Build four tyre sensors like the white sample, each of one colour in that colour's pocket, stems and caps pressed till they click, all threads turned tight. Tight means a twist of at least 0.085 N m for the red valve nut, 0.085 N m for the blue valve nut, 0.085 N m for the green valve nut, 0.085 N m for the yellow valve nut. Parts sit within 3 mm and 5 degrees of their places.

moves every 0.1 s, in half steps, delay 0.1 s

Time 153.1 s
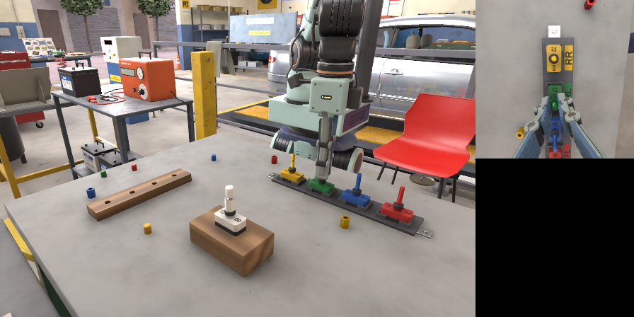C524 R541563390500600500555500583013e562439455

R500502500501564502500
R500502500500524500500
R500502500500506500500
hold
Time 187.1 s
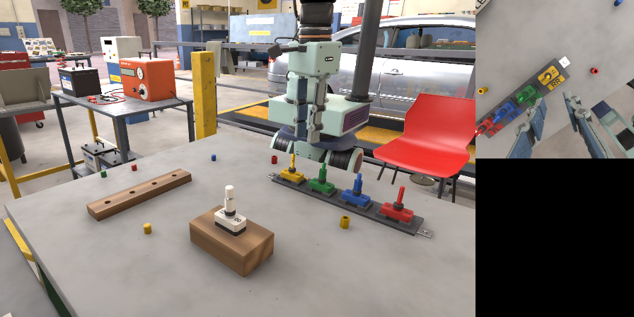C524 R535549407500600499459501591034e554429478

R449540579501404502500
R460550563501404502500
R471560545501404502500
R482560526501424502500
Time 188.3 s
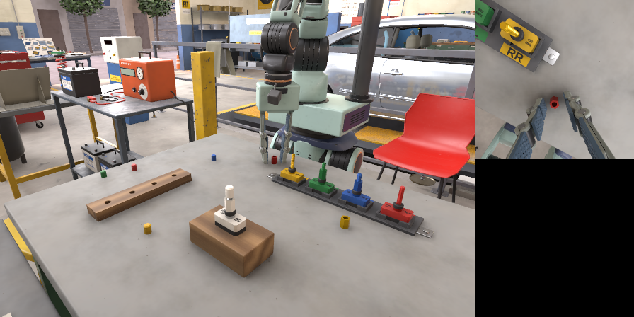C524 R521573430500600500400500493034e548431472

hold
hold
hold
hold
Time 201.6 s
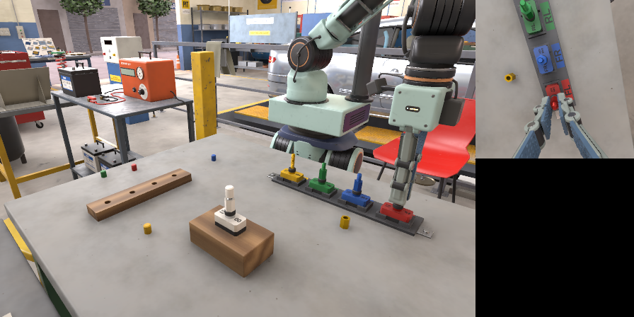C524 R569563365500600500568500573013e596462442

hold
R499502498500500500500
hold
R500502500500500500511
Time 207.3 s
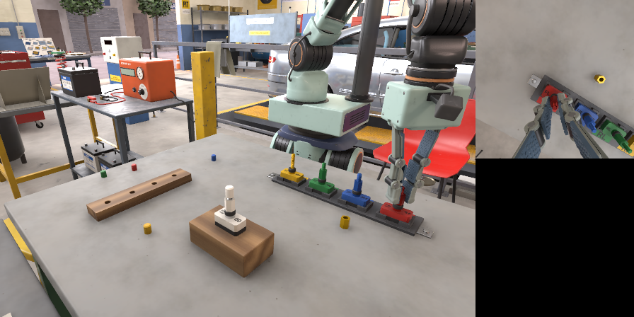C524 R569563365500600500400500503013e576452441

R500502500498614501500e540514502
R499502498500614500500
R499502498500614500500
R500502500501616502500
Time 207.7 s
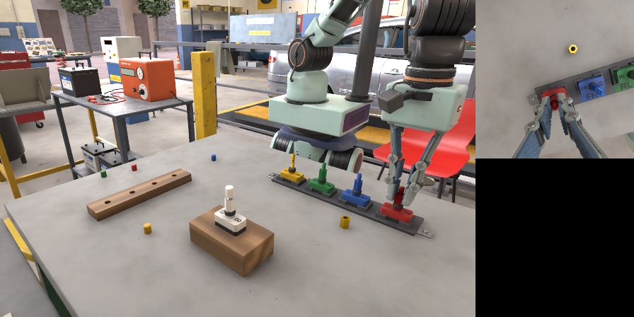C524 R569563365500600500438500578013e583454442

R500502500500616503500e538520501
R500502500500616503500
R500502500500616500500
R500504500500614500500e536524498
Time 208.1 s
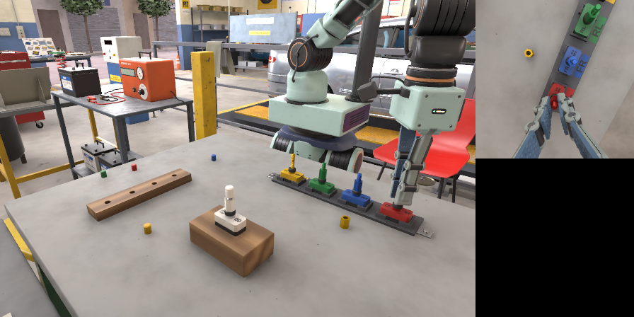C524 R569563365499600500521500598013e591458442

R500502500500614500500
R500502500500590500500
R500502500500542500500
hold
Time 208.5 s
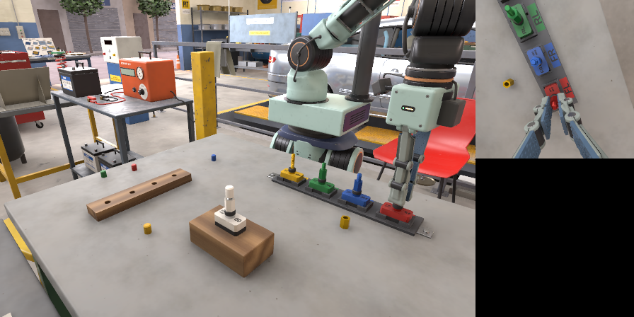C524 R569563365500600500578500563013e597462442

hold
R498502501500500500511
hold
hold
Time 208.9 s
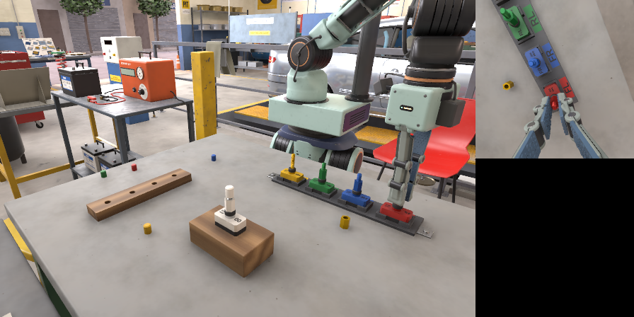C524 R569563365500600500581500559013e597463442

hold
R502500499500492500500
R502500499500454500500
R499500498500412500500e480486500
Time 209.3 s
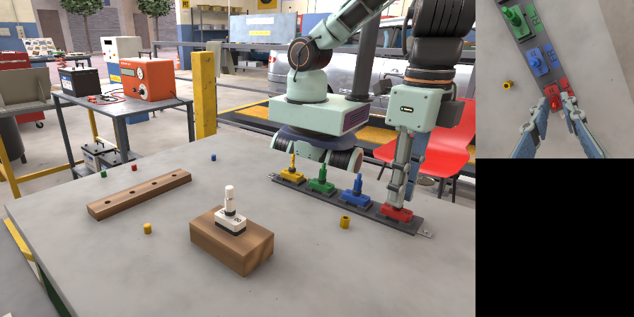C524 R569563365500600500579500561024e597463442

R497500500500392500500
R500500500500390500500
R500498500500390500500
R500498500500390500500
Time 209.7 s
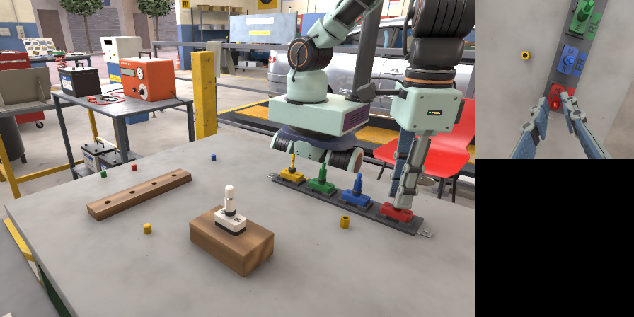C524 R569563365500600500508500600024e591459442

R501500502500390500500e473486501
R500500500500390500500
R500500500500390500500
R500498500500388500500
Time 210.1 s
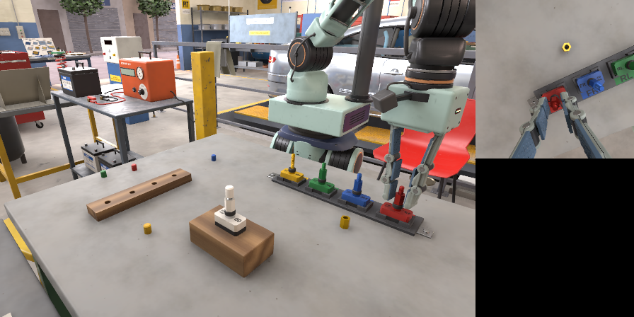C524 R569563365499600500439500579024e585455442

R500500500500388500500
R500500500500390500500e473490498
R500500500500390500500
R500500500500392500500
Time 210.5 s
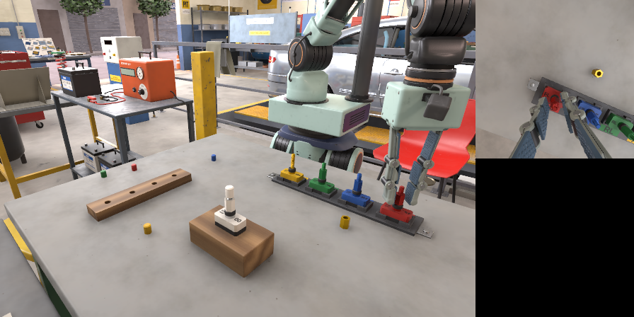C524 R568563365499600500400499496024e577452442

R500500500500390500500
R500500500500390500500
R500500500500392500500e476496498
R500498500500390500500
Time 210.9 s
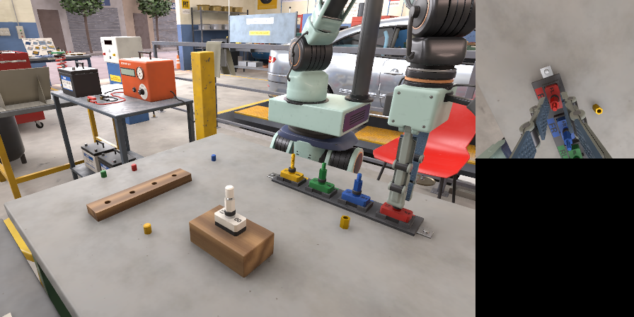C524 R569563365499600500428499431024e570450441

R500498500500390500500
R500500500500396500500
R500500500500436500500
R500500500500478500500
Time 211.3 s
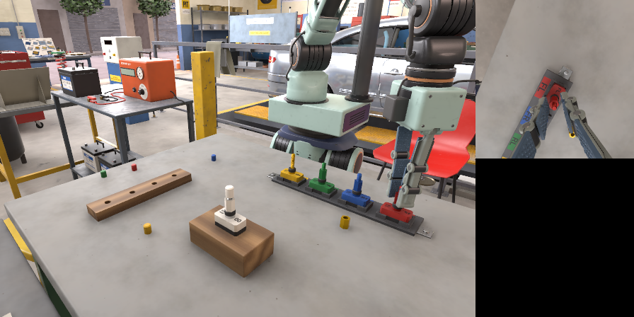C524 R568563364499600500507500400024e564450441

hold
hold
R500502500500502500476
hold
R500500500
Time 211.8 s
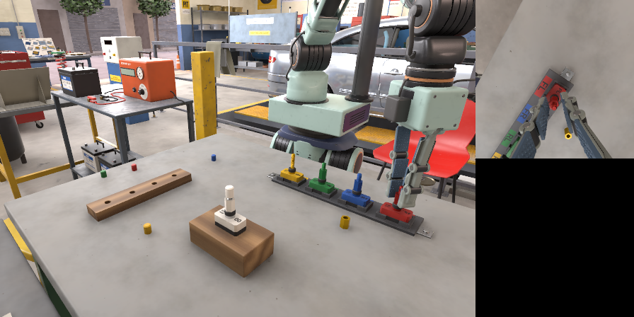C524 R568563364500600500511500401023e563450441

hold
hold
hold
R500500500500508500500
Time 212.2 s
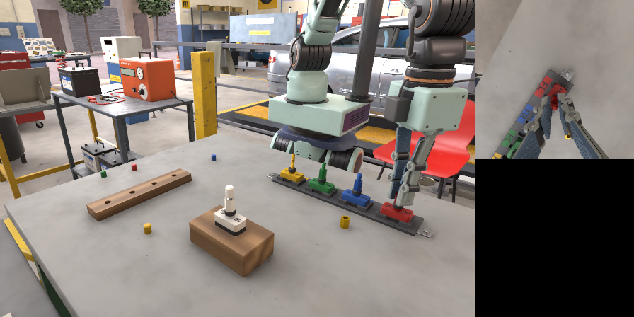C524 R568563364500600500511500401013e563450441

R500500500500544500500
R500500500500586500500
R500500500500604500500e535504503
R500500500500606500500
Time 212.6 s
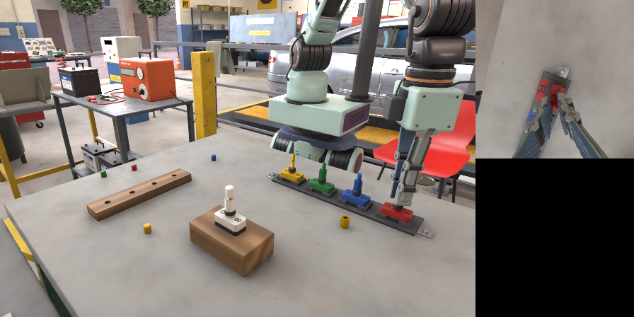C524 R568563365500600500477500403013e565450441

R500500500501608502500
R500500500500608500500
R500500500500608500500
R500500500500608500500e534508502
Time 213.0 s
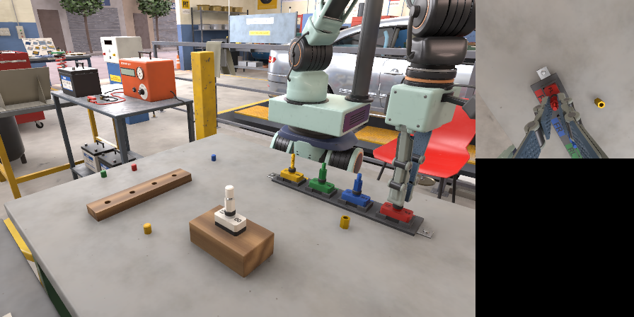C524 R569563365500600500413500450013e572451441

R500500500500606500500
R500500500498608501500
R500500500500608500500
R500502500500608500500e534516499
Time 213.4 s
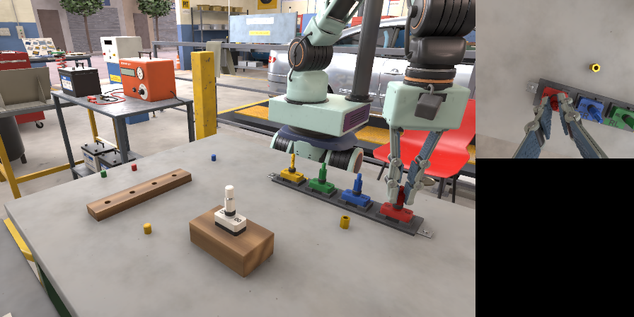C524 R569563365500600500402500519013e579453442

R499502498500608500500
R500500500501608502500
R500500500500608500500
R500502500498608501500e536518500
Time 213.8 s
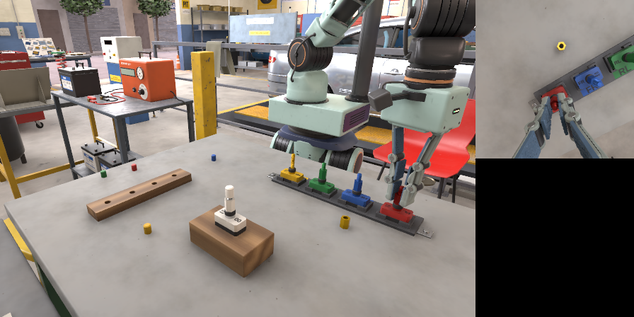C524 R569563365500600500447500585013e586456442

R500502500498608501500
R499502498501610502500
R499502498501610502500
R500502500500602500500e533524500
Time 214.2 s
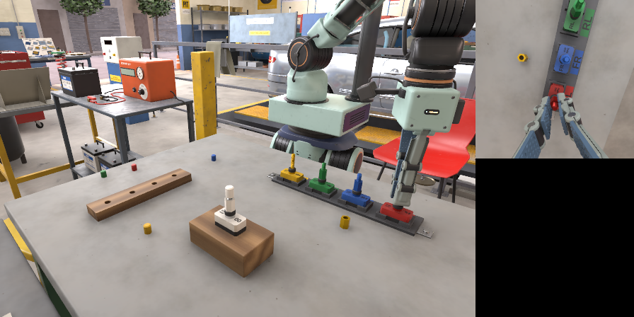C524 R569563365500600500535500594013e593460442

R500502500498564501500
hold
R500500500501506502500
hold
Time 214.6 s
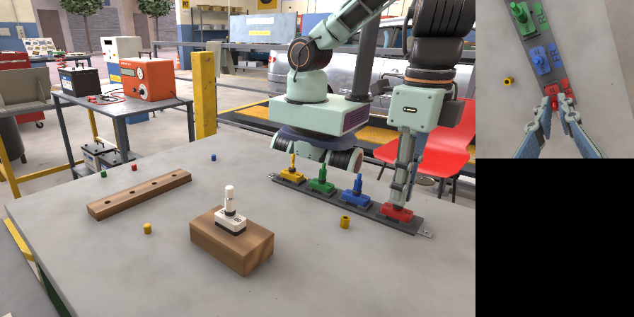C524 R569563365500600500574500567013e597463442

hold
R499500498500502500521
hold
hold
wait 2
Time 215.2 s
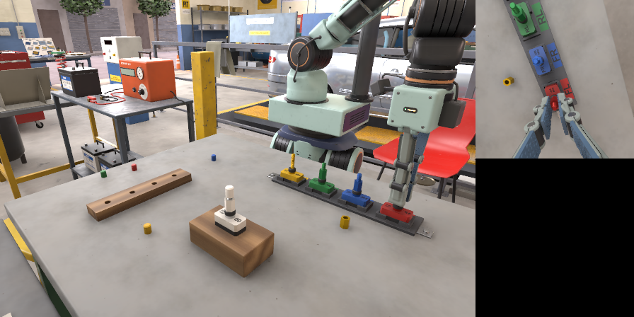C524 R569563365500600500575500567013e597463442

hold
hold
R501502502
R501498502
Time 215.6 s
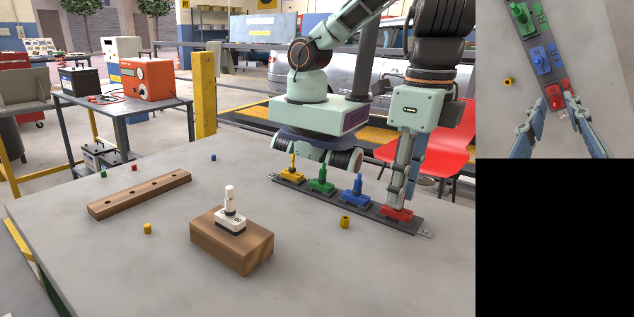C524 R569563364500600500575500566034e597463442

R500484500
R500468500500498500500
R500460500500480500500
R498458501500456500500
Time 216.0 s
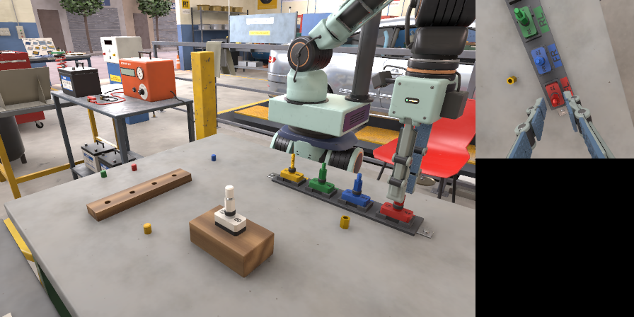C524 R569559365499600500574500568034e597462443

R489462498500430500500
R478468497500410500500
R465480494500400500500
R460492493500398500500e457486490
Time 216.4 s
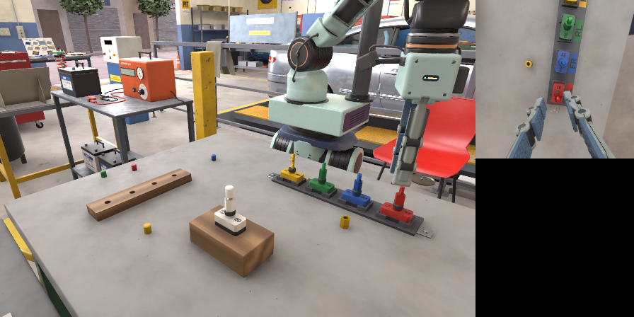C524 R565551364499600500525500597034e590455445

R456502491502396499500e459492486
R457508493502396499500e456494486
R457512493500398500500
R460516493500400500500
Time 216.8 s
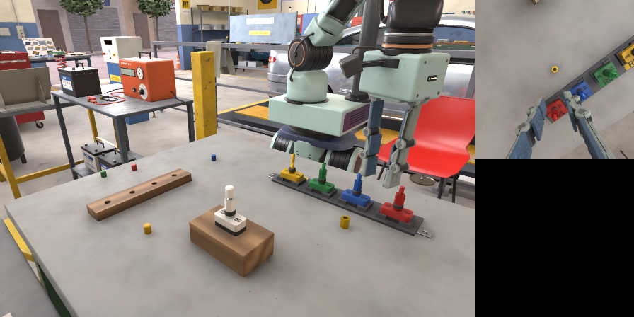C524 R556552362500600500449499586034e581453442

R462520494500400500500
R465526494500398500500
R472530496500398500500
R478536497500398500500e470506487
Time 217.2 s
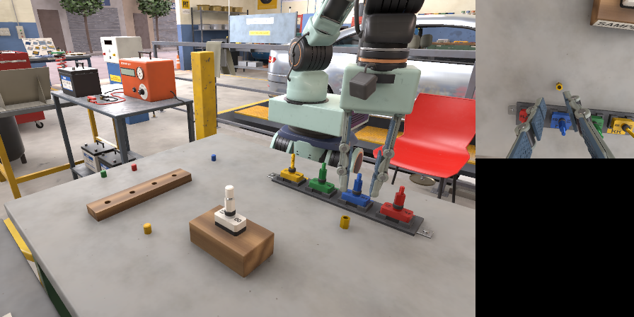C524 R548557361499600500404499527034e571453439

R485540497500406500500
R492544499500420500500
R496542501499446498500
R498542501499472498500
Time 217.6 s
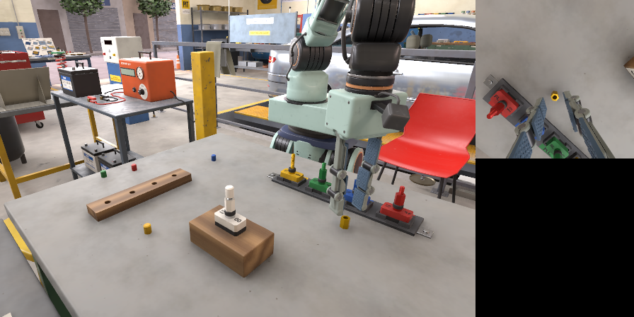C524 R545566361499600500407499463034e564454436

R500536500498490501500
R502524499
R500512500500500500500
hold
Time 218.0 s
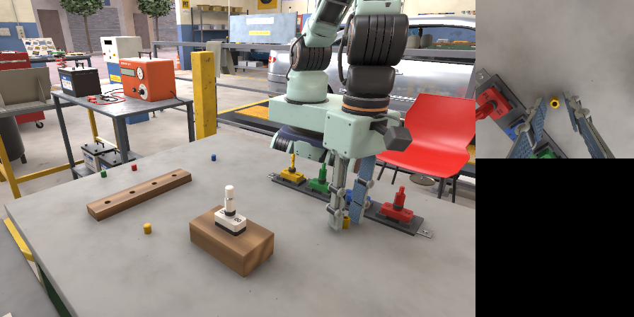C524 R545573361499600500411499455034e563457434

hold
hold
R500500500500500500466
R500500500
hold
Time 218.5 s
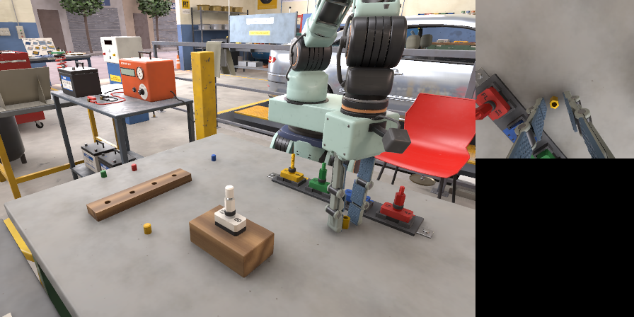C524 R544573361499600500411499455031e563457433

hold
hold
hold
R500496500
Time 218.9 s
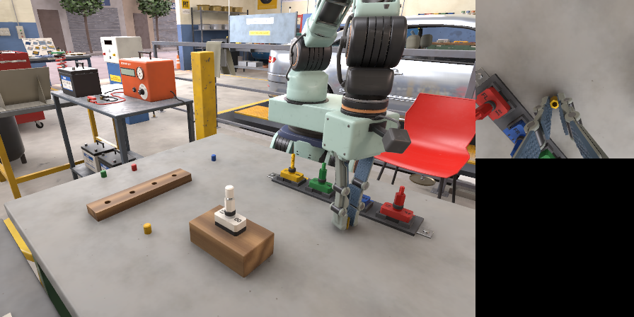C524 R545573361499600500411500455013e563457433

R500482500
R498466504500496500500
R492450519500470500500
R485442537500440500500
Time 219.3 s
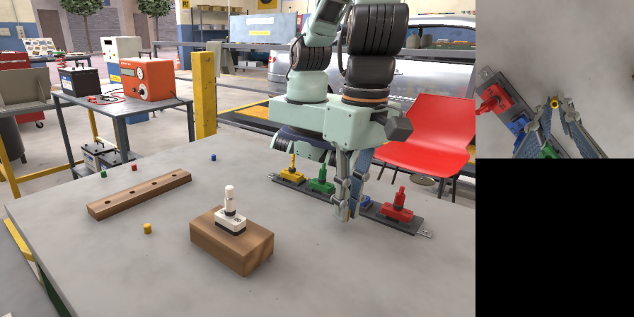C524 R544568361499600500412499452013e563455435

R476440558500418500500e475446559
R470444573503408500500e472444569
R468452580503406500500e466446571
R466458584503404500500e467450575
